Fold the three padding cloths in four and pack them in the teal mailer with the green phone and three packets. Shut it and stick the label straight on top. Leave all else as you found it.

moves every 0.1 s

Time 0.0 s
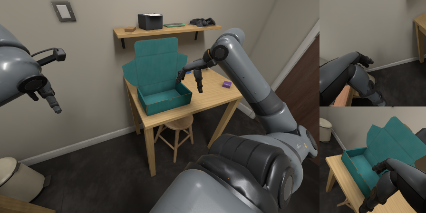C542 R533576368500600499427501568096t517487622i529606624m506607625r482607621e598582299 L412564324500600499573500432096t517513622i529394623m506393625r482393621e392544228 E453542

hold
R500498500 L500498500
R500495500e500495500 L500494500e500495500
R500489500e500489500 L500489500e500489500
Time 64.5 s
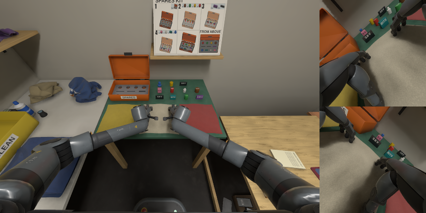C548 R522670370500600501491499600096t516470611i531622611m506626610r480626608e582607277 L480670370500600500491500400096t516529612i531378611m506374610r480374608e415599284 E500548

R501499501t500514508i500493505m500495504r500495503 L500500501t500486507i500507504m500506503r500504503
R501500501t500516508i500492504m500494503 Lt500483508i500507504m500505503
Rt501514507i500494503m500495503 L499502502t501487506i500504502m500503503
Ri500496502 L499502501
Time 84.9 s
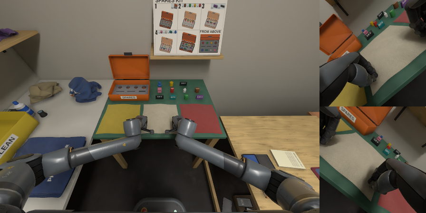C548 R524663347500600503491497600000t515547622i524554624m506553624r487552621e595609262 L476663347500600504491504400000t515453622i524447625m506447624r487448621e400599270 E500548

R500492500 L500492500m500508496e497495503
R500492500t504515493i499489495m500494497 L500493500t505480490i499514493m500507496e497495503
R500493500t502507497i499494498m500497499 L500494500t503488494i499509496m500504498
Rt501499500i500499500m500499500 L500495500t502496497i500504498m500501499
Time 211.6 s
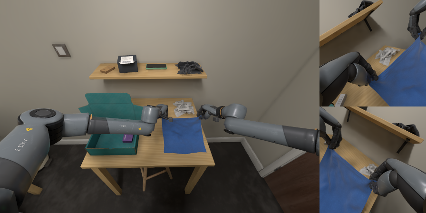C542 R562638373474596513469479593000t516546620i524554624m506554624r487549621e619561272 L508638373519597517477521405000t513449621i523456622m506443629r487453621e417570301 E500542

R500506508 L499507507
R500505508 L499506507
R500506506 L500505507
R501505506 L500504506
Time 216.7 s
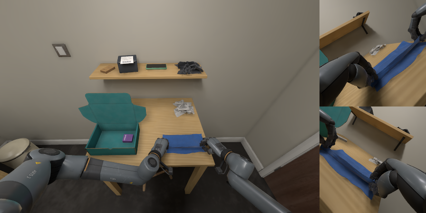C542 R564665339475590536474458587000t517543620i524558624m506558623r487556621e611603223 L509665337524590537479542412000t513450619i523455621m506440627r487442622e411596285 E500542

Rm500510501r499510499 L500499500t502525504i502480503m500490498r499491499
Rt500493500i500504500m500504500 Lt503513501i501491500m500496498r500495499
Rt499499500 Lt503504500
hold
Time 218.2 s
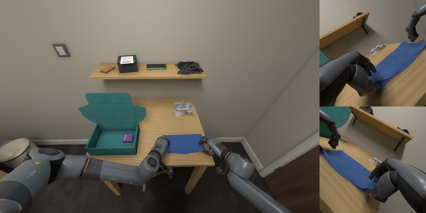C542 R564664338475590536474458587030t516524624i526570624m506570624r485570621e611603222 L509664337523590537479542412030t517476623i526430624m506430625r485430621e411596285 E500542

R500499492 L500499492
R500499490 L500499490
R500499489 L500499489
R500499490 L500499489
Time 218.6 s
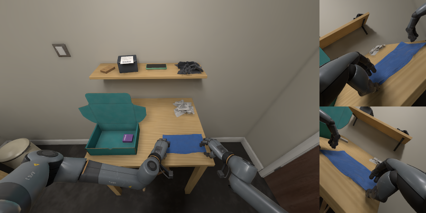C542 R564664335475590536474458587030t516524624i526570624m506570624r485570621e611602219 L509664334524590537479542412030t517476623i526430624m506430625r485430621e410597283 E500542

R500499490 L500499490
R500499490 L500500490e500500500
R500498490 L500498490
R502490493 L498490493
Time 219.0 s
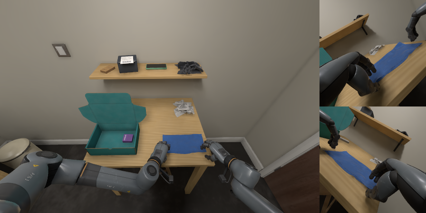C542 R564663330475590536474458587030t516524624i526570624m506570624r485570621e611601214 L509663329523590537479542412030t517476623i526430624m506430625r485430621e409597283 E500542

R505481495 L496481495
R506478496 L494477497
R506478496 L494477496e490488502
R506477496 L494477496
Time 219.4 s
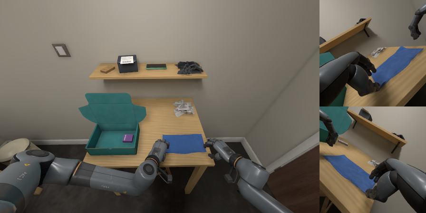C542 R566654328475590536474458587030t516524624i526570624m506570624r485570621e615594212 L507654327524590537479542412030t517476623i526430624m506430625r485430621e405593282 E500542

R505479496 L495479496
R503487498 L497487498
R501495500501500500500
hold
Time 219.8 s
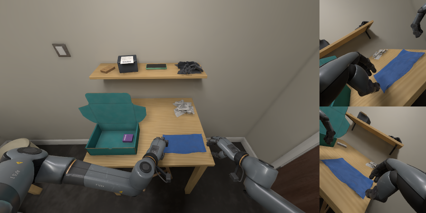C542 R568648327475590536474457587030t516524624i526570624m506570624r485570621e618589211 L506648326524590537479542412030t517476623i526430624m506430625r485430621e402590282 E500542

hold
L503499501500502501500t500503500i500497500m500497500r500497500
L506498503499505502500t500508500i501492500m500492500r499492500
L507497505498508502500t500514500i501487500m500487500r499488500
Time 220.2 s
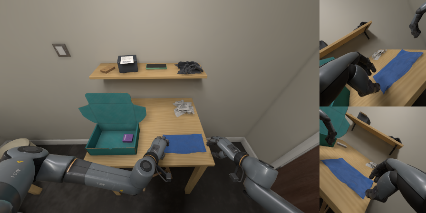C542 R568648327475589537474457587030t516524624i526570624m506570624r485570621e618589211 L507648326523590536475541412035t517479623i526427625m506427625r485427621e403590283 E500542

L508497506498509502500t500514500i501487500m500487500r499488500
L509497506498510503500i501491500r499491500e502486511
L509498506498511503500e503484512
L510498507497512504500
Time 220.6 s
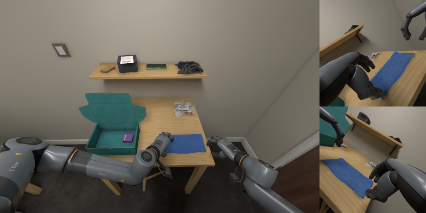C542 R568648327475589537474457587030t516524624i526570624m506570624r485570621e618589211 L510647328525592530462538415061t517492623i527415625m506415625r484415621e403584288 E500542

L511498508497512504500
L512497508497513504500
L513498508497514504500
L513498508497515504500
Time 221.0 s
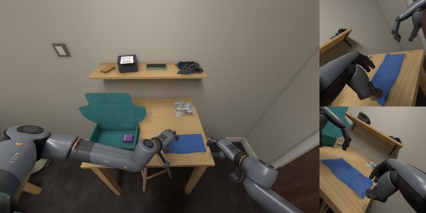C542 R568648327475590537474457587030t516524624i526570624m506570624r485570621e618589211 L516646332524595520442531424062t517493623i527414625m506414625r484414621e406577293 E500542

L513498509496515504500
L514498509496516505500
L514498509497516505500
L513499509497516504500e522469517
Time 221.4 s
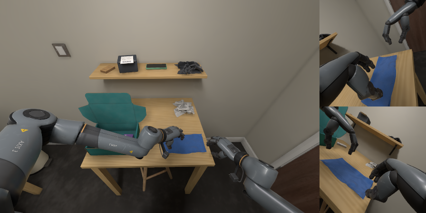C542 R568648327475590537474457587030t516524624i526570624m506570624r485570621e618589211 L522646336520597510424522439062t517493623i527414625m506414625r484414621e413567300 E500542

L513500509497516504500e528470517
L514500510498515505500e531474515
L514502509499514505500
L515505509500514504500
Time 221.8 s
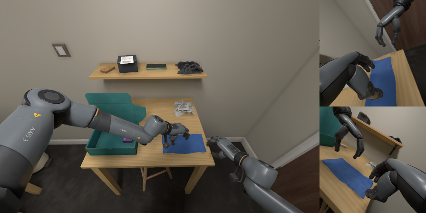C542 R568648327475589537474457587030t516524624i526570624m506570624r485570621e617589211 L527647339515599503410515458062t517493623i527414625m506414625r484414621e426556307 E500542

L515508510501514504500
L514510510501513504500
L513511509500512504500
L511512507500512504500
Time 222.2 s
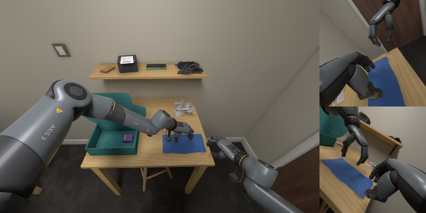C542 R568648327475590537474457587030t516524624i526570624m506570624r485570621e617589211 L533651344509600500403509477062t517493623i527414625m506414625r484414621e441552309 E500542

L509512506500512504500
L508513505501511504500
L506513504501510503500
L503513502500508502500
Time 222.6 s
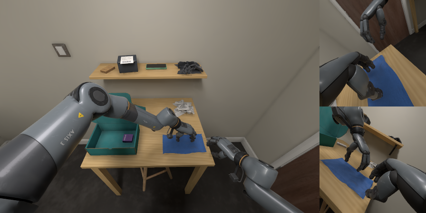C542 R568648327475590537474457587030t516524624i526570624m506570624r485570621e617589211 L536657346504600500400504494062t517493623i527414625m506414625r484414621e453555309 E500542

L502512501500505502500
L501513501
L500513500
L499512500
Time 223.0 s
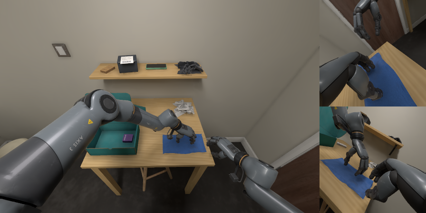C542 R568648327475589537474457587030t516524624i526570624m506570624r485570621e617589211 L537662346502600500400502499062t517493623i527414625m506414625r484414621e456560308 E500542

L500510500
L500506500
L500502500
hold
hold
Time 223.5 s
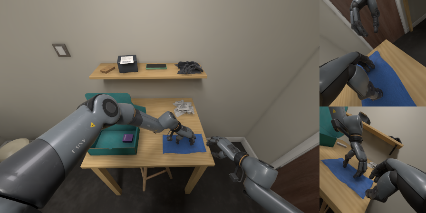C542 R568648327475589537474457587030t516524624i526570624m506570624r485570621e617589211 L537665347502600500400502499062t517493623i527414625m506414625r484414621e457562308 E500542

L500503500
L500506500
L500507500
L500506501
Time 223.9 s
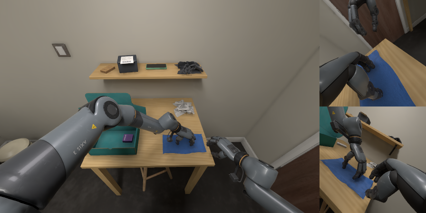C542 R568648327475589537474457587030t516524624i526570624m506570624r485570621e617589211 L537667347502600500400502499062t517493623i527414625m506414625r484414621e457564308 E500542

hold
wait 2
L500501500
hold
hold
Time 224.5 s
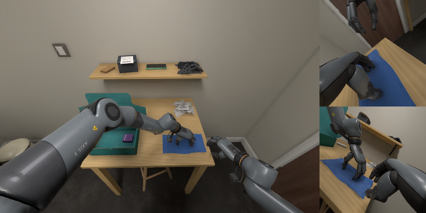C542 R568648327475589537474457587030t516524624i526570624m506570624r485570621e617589211 L537668347502600500400502499063t517493623i527414625m506414625r484414621e458565307 E500542

Lt500498500i500501500r500502500
L499501500t500494500i500503500m500501500r501506500
Lt501489500i500505500m500503500
Lt501484499i499508500m500505499
Lt501479497i499511499m500507499r500503500
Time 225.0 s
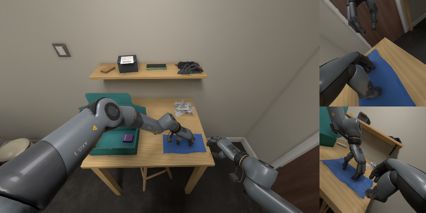C542 R568648327475589537474457587030t516524624i526570624m506570624r485570621e618589211 L537668347502600500400502499055t517488623i527418625m506416625r484419621e458565308 E500542

Lt501482497i499510499m500507499r500505500
Lt501490499i499507499m500507500r501507500
Lt500499501m500505500r501508500
L500500500t500502501i500502500m500504500
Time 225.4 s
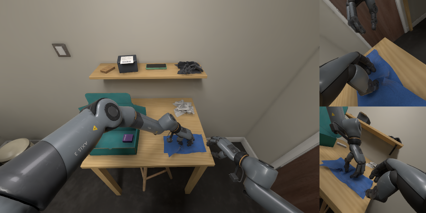C542 R568648327474589537474457587030t516524624i526570624m506570624r485570621e617589211 L537669347502600500400502499026t518470621i526429624m506425624r485426621e458565307 E500542

Lt499505501i500499500m500501500r500502500
Lt499509502i500496501m500498501r500497500
Lt499512502i501494501m500497501r500495500
Lt500511502r500495500
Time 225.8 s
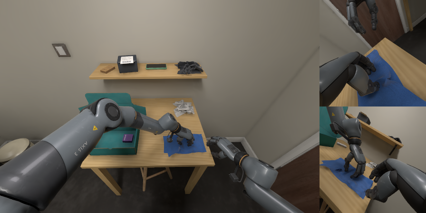C542 R568648327475589537474457587030t516524624i526570624m506570624r485570621e617589211 L537668347502600500400502499034t517475623i526426624m506425624r485426621e458565307 E500542

Lt500510500
Lt500508500
Lt500507500
Lt500501500i500502500m500501500r500502500
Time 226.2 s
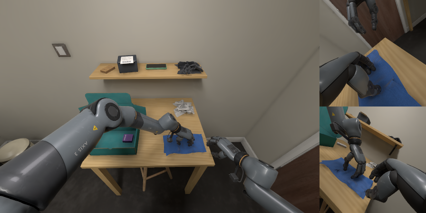C542 R568648327475589537474457587030t516524624i526570624m506570624r485570621e617589211 L537668347502600500400502499043t517483623i526424625m506424625r485423621e458565307 E500542

Lt500496500r501506500
Lt500490499i500504499m500502499
Lt501486498i500505499m500503499
Lt501486498i500506499m500504499r500502500
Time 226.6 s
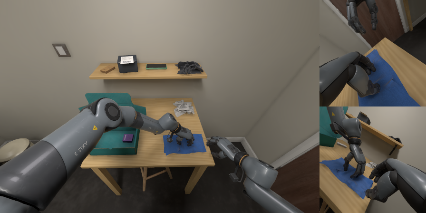C542 R568648327475589537474457587030t516524624i526570624m506570624r485570621e618589211 L537668347502600500400502499033t517476623i526428624m506426624r485429621e458565307 E500542

Lt501488498i500506500m500504500r500502500
Lt501491498i500506499m500505499r500503500
Lm500504500r500504500
Lt500500501i500502500r500504500
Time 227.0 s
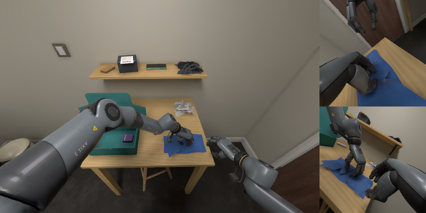C542 R568648327474589537474457587030t516524624i526570624m506570624r485570621e617589211 L537669347502600500400502499014t518464620i525435623m506431623r486432621e458565307 E500542

Lt499504502i500499501r500503500
Lt499505502r500503500
Lt499504502m500501501r500503500
Lt499504501
hold
Lt500505501i500499501m500499500r500499500
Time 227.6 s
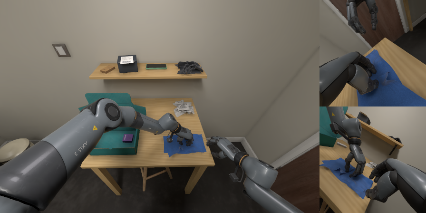C542 R568648327475589537474457587030t516524624i526570624m506570624r485570621e617589211 L537668347502600500400502499018t517468622i525434624m506433624r486437621e458565307 E500542

Lt500507501i500496501m500497500r500495500
Lt500510501i501494500m500495500r499491500
Lt499510501m500495500r499491500
Lt499509501i500496500m500497500
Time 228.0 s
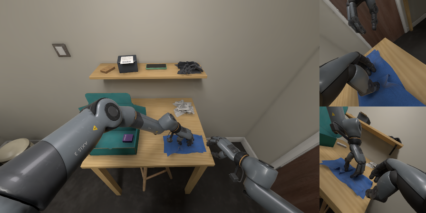C542 R568648327475589537474457587030t516524624i526570624m506570624r485570621e617589211 L537668347502600500400502499031t517475623i526428624m506428624r485428621e458565307 E500542

Lt499508500r500498500
Lt500507500
Lt500507500
Lt500507501i500498500m500498500r500498500
